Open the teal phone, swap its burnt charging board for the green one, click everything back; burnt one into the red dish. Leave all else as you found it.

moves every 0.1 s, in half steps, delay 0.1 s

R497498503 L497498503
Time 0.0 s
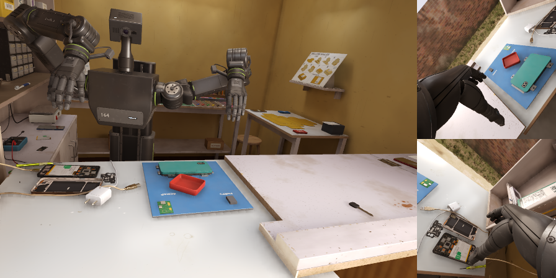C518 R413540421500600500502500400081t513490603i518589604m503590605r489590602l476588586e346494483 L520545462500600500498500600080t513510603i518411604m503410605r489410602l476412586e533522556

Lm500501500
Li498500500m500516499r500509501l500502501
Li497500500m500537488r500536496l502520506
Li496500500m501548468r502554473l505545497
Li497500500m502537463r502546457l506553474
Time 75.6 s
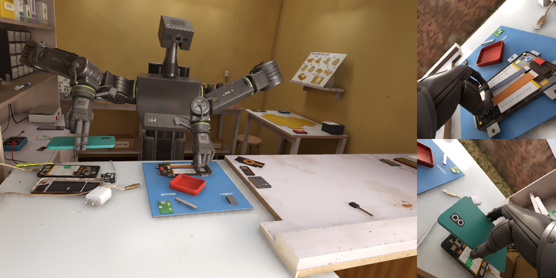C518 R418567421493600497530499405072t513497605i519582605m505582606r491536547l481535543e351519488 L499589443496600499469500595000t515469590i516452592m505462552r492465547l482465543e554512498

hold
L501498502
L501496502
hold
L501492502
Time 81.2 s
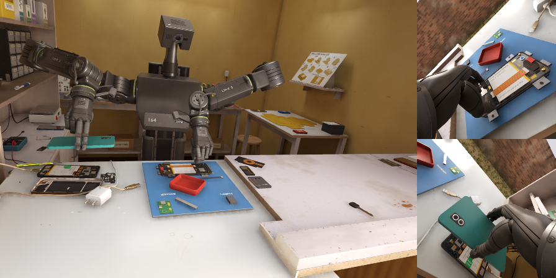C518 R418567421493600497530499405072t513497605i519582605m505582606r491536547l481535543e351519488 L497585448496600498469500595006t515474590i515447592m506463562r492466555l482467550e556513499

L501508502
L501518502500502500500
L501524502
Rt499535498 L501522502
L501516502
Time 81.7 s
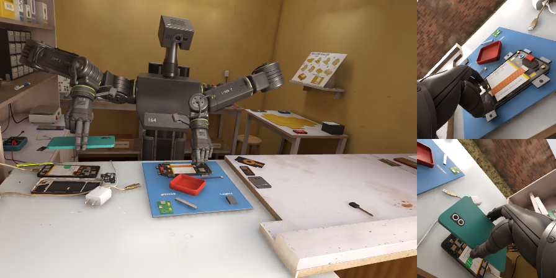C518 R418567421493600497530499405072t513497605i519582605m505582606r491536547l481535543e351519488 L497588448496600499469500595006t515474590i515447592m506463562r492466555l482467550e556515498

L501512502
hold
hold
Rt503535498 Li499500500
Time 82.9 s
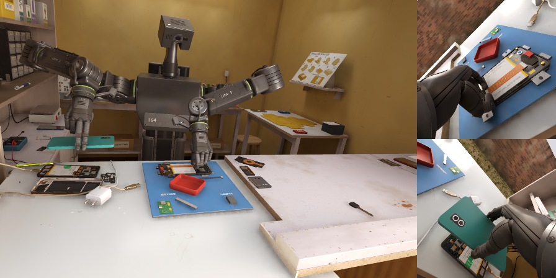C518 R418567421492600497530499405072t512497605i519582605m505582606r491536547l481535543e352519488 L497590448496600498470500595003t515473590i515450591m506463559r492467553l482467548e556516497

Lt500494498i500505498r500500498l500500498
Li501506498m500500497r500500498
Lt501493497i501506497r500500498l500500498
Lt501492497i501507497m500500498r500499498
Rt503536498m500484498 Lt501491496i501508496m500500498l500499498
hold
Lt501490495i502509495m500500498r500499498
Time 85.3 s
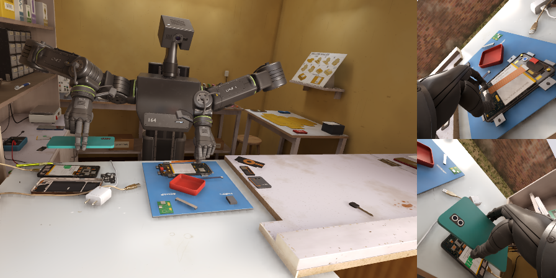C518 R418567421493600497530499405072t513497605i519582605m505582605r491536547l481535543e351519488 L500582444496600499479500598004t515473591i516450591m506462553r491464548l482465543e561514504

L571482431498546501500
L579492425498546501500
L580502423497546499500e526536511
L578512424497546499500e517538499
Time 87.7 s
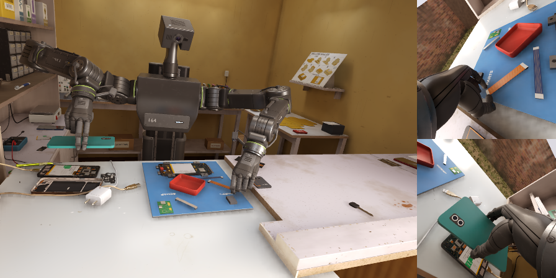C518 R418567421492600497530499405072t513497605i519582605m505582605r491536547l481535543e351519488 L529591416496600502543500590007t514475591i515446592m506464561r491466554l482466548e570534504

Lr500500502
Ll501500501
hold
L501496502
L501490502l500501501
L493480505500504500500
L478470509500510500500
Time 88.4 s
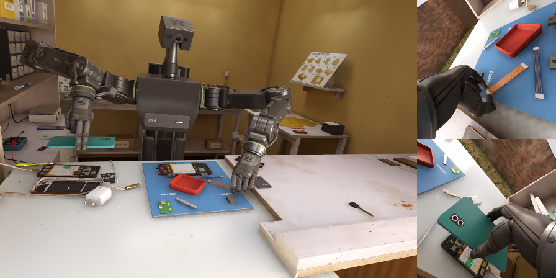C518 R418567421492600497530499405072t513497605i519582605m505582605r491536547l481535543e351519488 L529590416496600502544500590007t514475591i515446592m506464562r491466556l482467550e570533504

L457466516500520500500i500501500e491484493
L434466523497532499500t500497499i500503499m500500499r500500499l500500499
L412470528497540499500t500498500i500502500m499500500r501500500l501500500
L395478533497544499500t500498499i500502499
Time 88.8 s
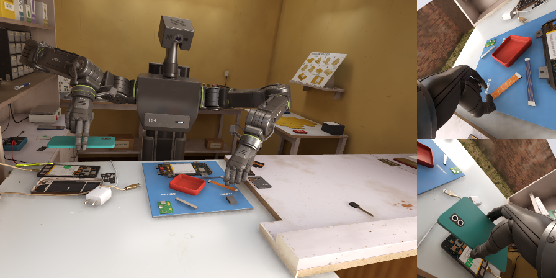C518 R418567421492600497530499405072t513497605i519582605m505582605r491536547l481535543e351519488 L521585418497600502555500584006t515474590i515448591m506464562r491466555l482467550e569531503

L386484537499544498500t501495498i501504498m500500499r500500498l500499499
L380488540499544498500t500501500i500501500m500500501r499500500l500499500e466494466
L376492541498546501500t500498499i500503499m500499500r499500499l500500499e460496461
L376498541498546501500t500501501i500499501m500500501r500500501l500500501e454498457
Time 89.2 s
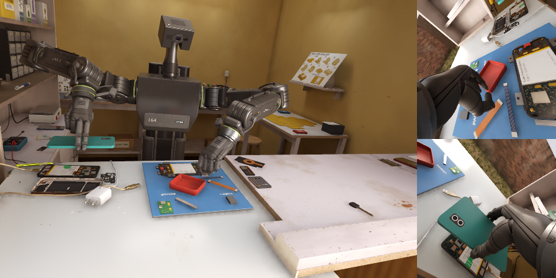C518 R418567421492600497530499405072t513497605i519582605m505582605r491536547l481535543e351519488 L502582424499600501574500567002t515472589i515450590m505464562r492466555l482467549e563530497

L382502539498546501500t500498500i500502500
L394506536497546499500t500501501i500498501m500500501
L411510531499542498500
L430514525500536500500
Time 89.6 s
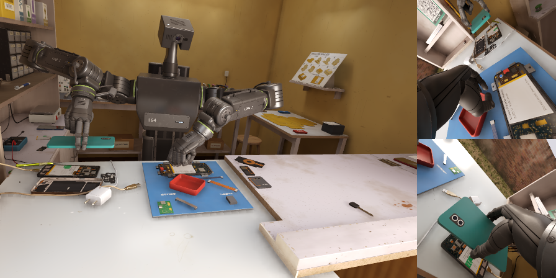C518 R418567421492600497530499405072t513497605i519582605m505582605r491536547l481535543e351519488 L482583430500600500589500545002t515471590i515450591m505464562r492466555l482467550e556531490

Rt501536498i500482501m500484499 L453512518500526500500
L474508511498516501500
hold
hold
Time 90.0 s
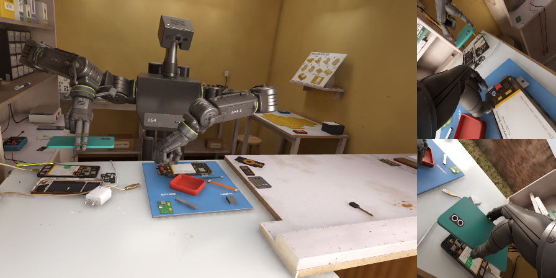C518 R418567421493600497530499405072t512497605i520582605m506582605r491536547l481535543e351519488 L475585432500600500595500531003t515472590i515449591m505463563r492466555l482467550e552533487

L502500504
hold
L502502504
L502510504
L502518504
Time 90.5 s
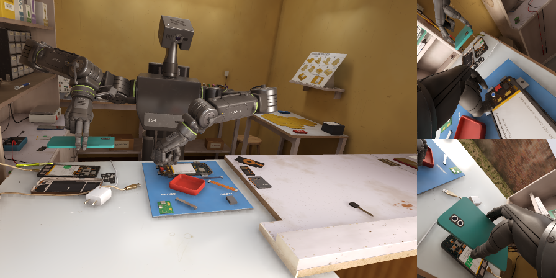C518 R418567421493600497530499405072t512497605i520582605m506582605r491536547l481535543e351519488 L474585433500600500595500531003t515472590i515449591m505463563r492466555l482467550e552534487

Rt503536498 L502522504
L502522504e496508495
L502516504e497504497
L501510502e497502497
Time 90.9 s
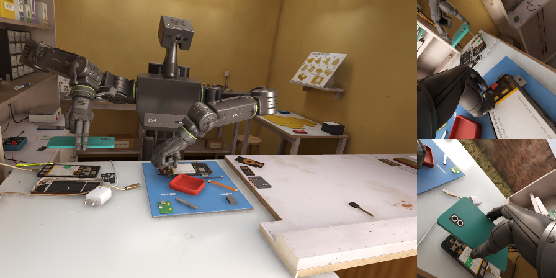C518 R418567421493600497530499405072t513497605i520582605m506582605r491536547l481535543e351519488 L475589433500600500595500531003t515472590i515449591m505463563r492466555l482467550e552535487

hold
L501502502
hold
Lt500497500i500502500
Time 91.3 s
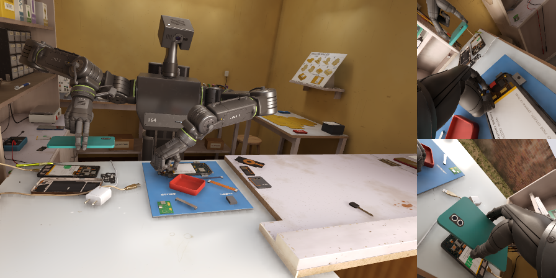C518 R418567421493600497530499405072t513497605i520582605m506582605r491536547l481535543e351519488 L474590433500600500595500531003t515472590i515449591m505463563r492466555l482467550e552535487

Lt500495500i500504500
Li500504501
Lt500501500i500504501
Lt500501499i500501500
Lt501495497i501505497m500500499r500500499l500500499
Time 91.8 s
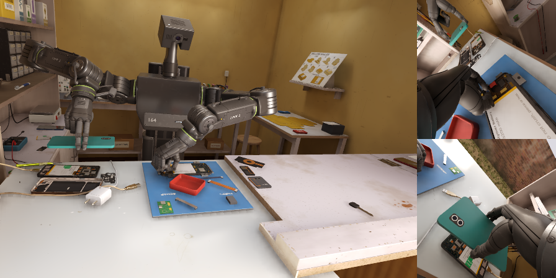C518 R418567421493600497530499405072t513497605i520582605m506582605r491536547l481535543e351519488 L474590433500600500595500531000t515471590i515453592m505464562r492466555l482467550e552535487

Lt501488494i502509494m500500497r500500497l500500498
Lt502485492i503512492l501500498
Lm500500497l501500498
Lt502485491i503514491m500500497r500500498l501499498
Lr500500498
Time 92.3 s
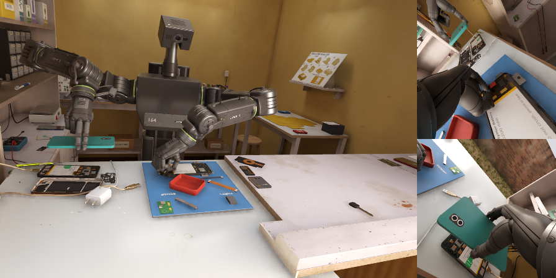C518 R418567421493600497530499405072t513497605i520582605m506582605r491536547l481535543e351519488 L474590433500600500595500531000t515470590i515452591m505463558r492466552l482466547e552535487

Lm500500497r500500498l500500498
hold
Lm500500497r500500498l500500498
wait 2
L502498504m500499498r500499498l500499498
Rt503536498i498482501 L502496504
hold
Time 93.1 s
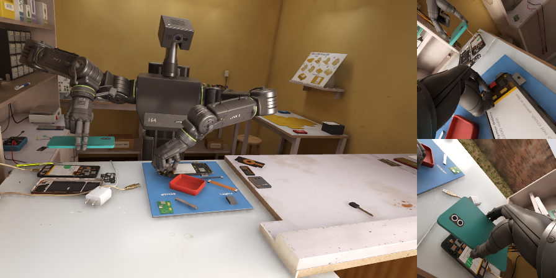C518 R418567421493600497530499405072t513497605i520582605m506582605r491536547l481535543e351519488 L474590433500600500595500531000t514470590i515452592m505463553r492466548l482466544e552535487

L501494502
Lr499499499
L501494502
hold
hold
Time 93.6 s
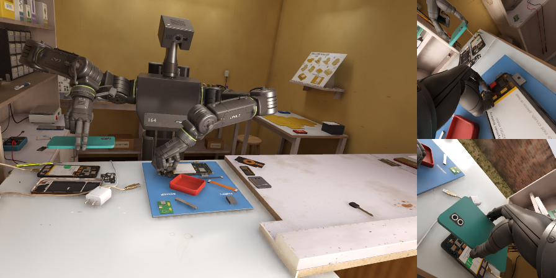C518 R418567421493600497530499405072t514497605i520582605m505582605r491536547l481535543e351519488 L474590433500600500595500531000t515470591i515452592m505462553r491465547l482465543e552535487

L502492504
L502492504
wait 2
Rt501536498 L502490504
Lt502487492i503512492r500499500
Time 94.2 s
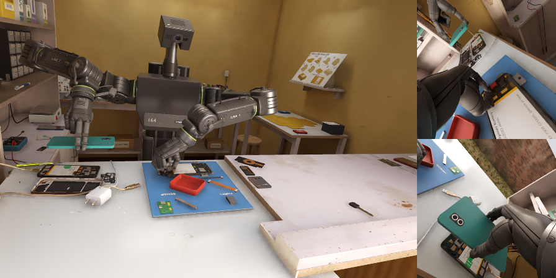C518 R418567421493600497530499405072t514497605i520582605m505582605r491536547l481535543e351519488 L475589433500600500595500531000t515470591i515452592m505462553r491465547l482465543e553534487

L501498502t501491495i502508495
Lt501493496i502507496
L501498502
L502496504
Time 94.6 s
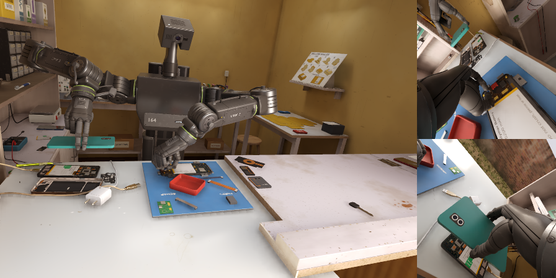C518 R418567421493600497530499405072t514497605i520582605m505582605r491536547l481535543e351519488 L475588433500600500595500531000t515470591i517452592m505462553r491464547l482465543e552534487

L502492504
Rt500535498 L501490502t501492496
L501490502i500508495
hold
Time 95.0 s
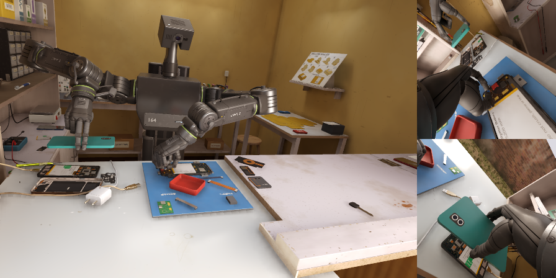C518 R418567421493600497530499405072t513497605i520582605m505582605r491536547l481535543e351519488 L475587433500600500595500531000t514470591i517452592m505462553r491464547l482465543e552534487

hold
Lt502491495
Li502509495
Li502509494
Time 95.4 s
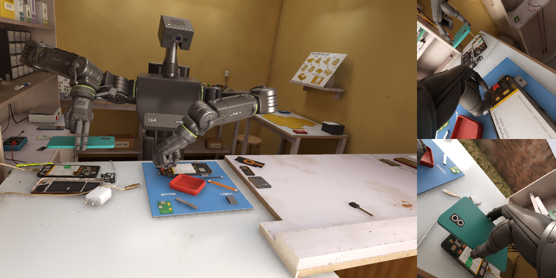C518 R418567421493600497530499405072t513497605i520582605m505582605r491536547l481535543e351519488 L475587433500600500595500531000t515470591i515452592m505462553r491464547l482465543e552534487

L498494505500496500500
L494482507500486500500t501490494
L487474510500476500500
L482474514501466502500
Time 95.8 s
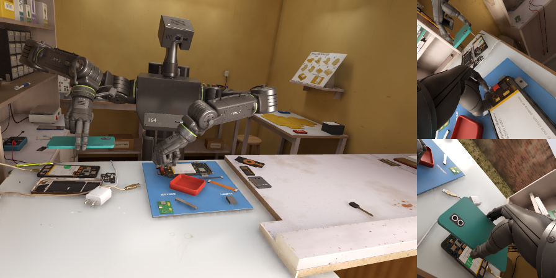C518 R418567421492600497530499405072t513497605i520582605m505582605r491536547l481535543e351519488 L474585433500600500594500535000t515470591i516453592m505462553r491464547l482465543e552531488

L475482519500460500500t501489494e482442508
L472488521500456500500t501488493i502511493e473432509
L468492522500456500500t501487492i502512492
L466498523501456502500t502485491i503513491
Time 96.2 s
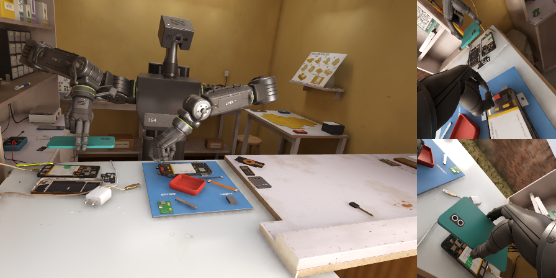C518 R418567421492600497530499405072t513497605i520582605m505582605r491536547l481535543e351519488 L470582436500600500583500556000t515470591i515452592m505462553r491464547l482465543e549521489

L466504523501454502500i503514491
L468510522500454500500
L470516521500454500500e438452498
L474522520500454500500
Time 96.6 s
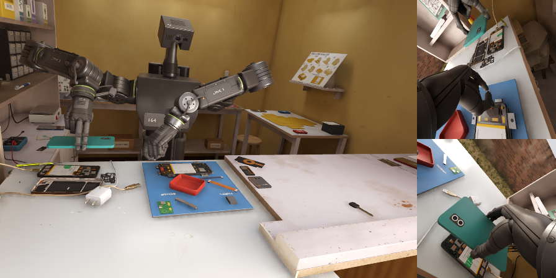C518 R418567421492600497530499405072t513497605i520582605m505582605r491536547l481535543e351519488 L464584439500600500566500575000t515470591i515453592m505462553r491464547l482465543e540511490

L480526515500460500500
L486530513500468500500
L492530508500480500500
L498524505
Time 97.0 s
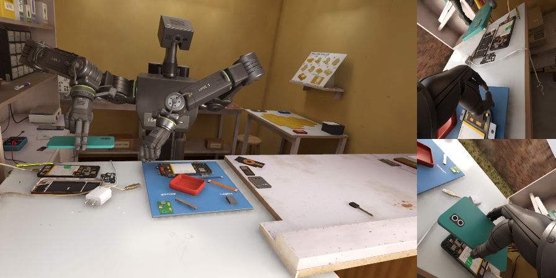C518 R418567421493600497530499405072t513497605i520582605m505582605r491536547l481535543e352519488 L460588441500600500548500588000t515470591i515453592m505462553r491464547l482465543e533509488

hold
hold
Lt501492496i502507496
Lt500499500i500501500
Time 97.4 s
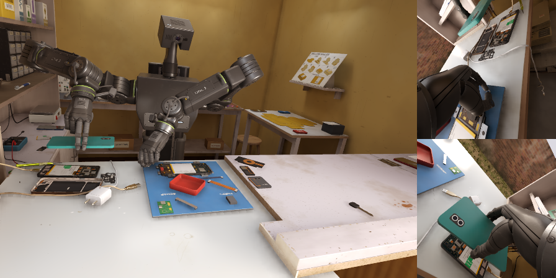C518 R418567421493600497530499405072t513497605i520582605m505582605r491536547l481535543e351519488 L460591441500600500546500589000t515470591i515453592m505462553r491464547l482465543e533510487

Lt500501500i500499500
Lt500502500i499498500
Lt500503500i499497500
Li499496500m500501503r500500501l500501502
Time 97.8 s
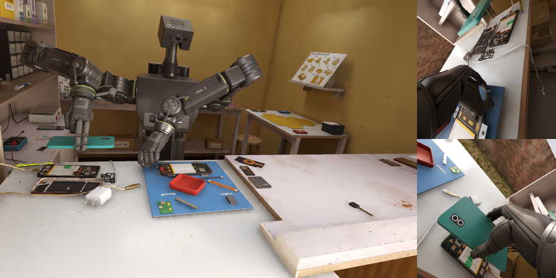C518 R418567421493600497530499405072t513497605i520582605m505582605r491536547l481535543e351519488 L460591441500600500546500589001t515471591i515451592m505462553r491464547l482465543e533510487

Lm500500505r500500503l500501503
Lm500500505r500501503l501502504
Lm500500505r500502505l501501504
Lm500500505r500501503
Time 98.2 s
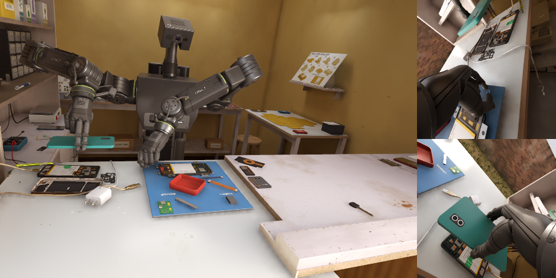C518 R418567421493600497530499405072t513497605i520582605m505582605r491536547l481535543e351519488 L460591441500600500546500589005t515473591i515448592m505463557r491465550l482467546e533510487

Lt500500499m500501503r500500503l500500503
Lm500500503r500500502
hold
hold
L501494502r500500501
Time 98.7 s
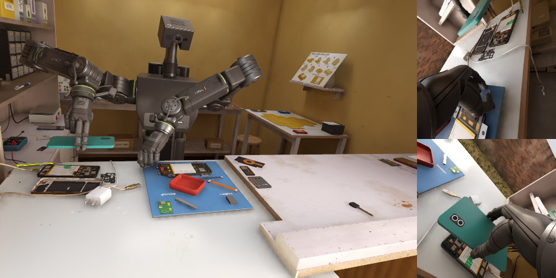C518 R418567421493600497530499405072t513497605i520582605m505582605r491536547l481535543e351519488 L460591441500600500546500589005t514473590i515448592m505463562r491466554l482467550e533510487

L501486502500498500500t500501500i500499499
L504474500500492500500
L509466501500484500500i500499500r500501501e497478514
L514466498498474501500e493474514
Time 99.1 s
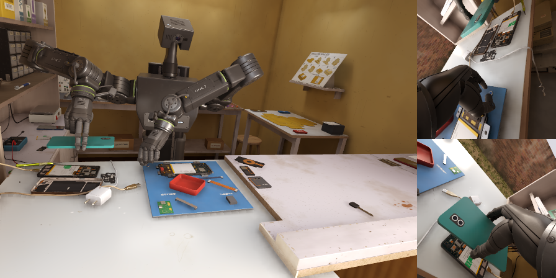C518 R418567421493600497530499405072t513497605i520582605m505582605r491536547l481535543e351519488 L460587441500600501542499591006t514474590i515447591m505463563r491466555l482467550e533508488

L518470497500466500500e490476513
L522476495500460500500
L524482494500458500500e496496502
L527486493500456500500e502508495
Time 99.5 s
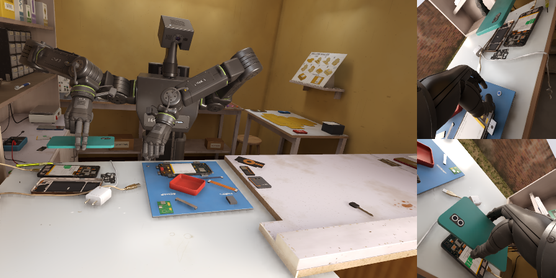C518 R418567421493600497530499405072t513497605i520582605m505582605r491536547l481535543e351519488 L464583440500600501522499598006t514474590i515446592m505463563r492466556l482467550e532505490

L529492492500456500500
L529496492500456500500
Rt502535498i500483501m499483499 L527498493500458500500e494510492
L524502494499458498500e496520486
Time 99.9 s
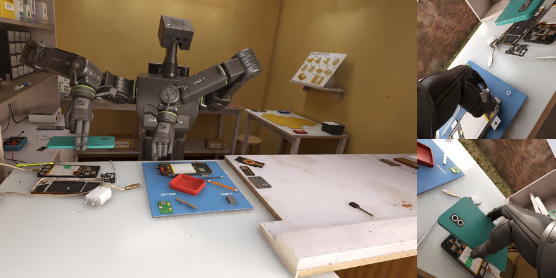C518 R418567421493600497530499405072t513497605i520582605m505582605r491536547l481535543e351519488 L468582438499600501496499600006t514474590i515446592m505463563r492466556l482467550e531506489

L521506493499458498500
L519510494499460498500
L516514496500466500500
L511510500500478500500
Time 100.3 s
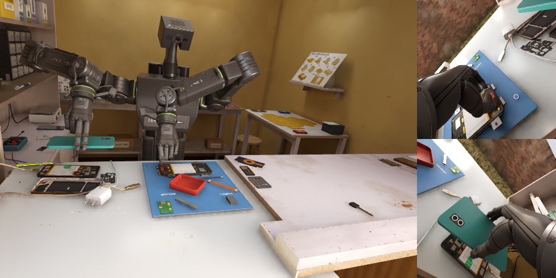C518 R418567421493600497530499405072t513498605i520582605m505582605r491536547l481535543e352519488 L471584437500600501474499596006t514474590i515446592m505463563r492466556l482467550e530509487

hold
hold
hold
L501510502
L501520502
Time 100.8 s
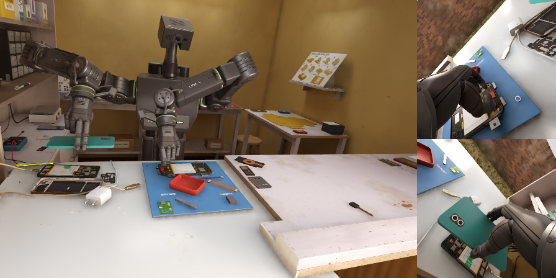C518 R418567421493600497530499405072t513498605i520582605m505582605r491536547l481535543e352519488 L472585437500600501469499595006t514474590i515446592m505463563r492466556l482467550e529509486

L501524502
L503522503
L503516503
L503510503
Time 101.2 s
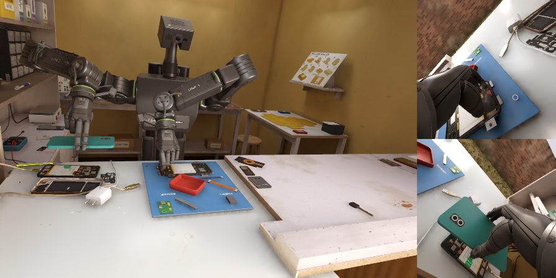C518 R418567421493600497530499405072t513498605i520582605m505582605r491536547l481535543e352519488 L472588437500600501469499595006t514474590i515446592m505463563r492466556l482467550e528511485

L501506502
L501502502
hold
Lt500498501i500503500
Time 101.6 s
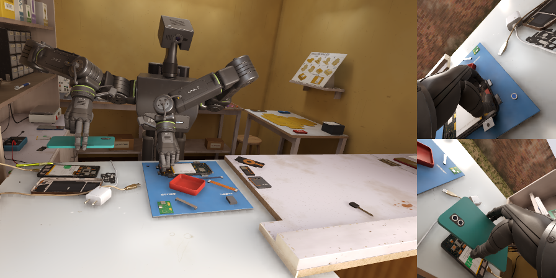C518 R418567421493600497530499405072t513498605i520582605m505582605r491536547l481535543e352519488 L472590437500600501469499595006t514474590i515447592m505463563r492466556l482467550e528512485

Lt500495500i500505500
hold
Li501505500
Lt501498498i501504497
Lt501491494i502511493m500500497r500500498l500500498
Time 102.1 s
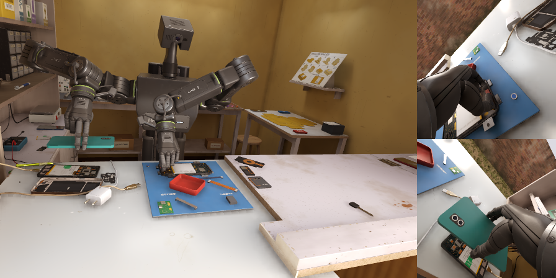C518 R418567421493600497530499405072t513498605i520582605m505582605r491536547l481535543e352519488 L472589437500600501469499595003t514472591i515449593m505463563r492466556l482467550e528512485

Lt502484490i503516489l501500498
Lt503482489i504517489r500500497
Lt503481489m500500497l501499498
Ri498483501 Lr500500498
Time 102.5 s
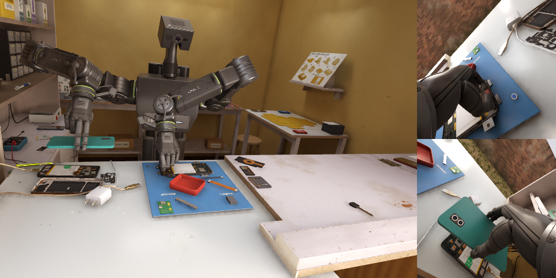C518 R418567421493600497530499405072t513498605i520582605m505582605r491536547l481535543e352519488 L472590437500600501469499595003t515472590i515450592m505463560r492466553l482467548e528512485

Lm500500497r500500498l500500498
Li504518488m500500497r500500498l500500498
hold
Lm500500498r500500498l500500498
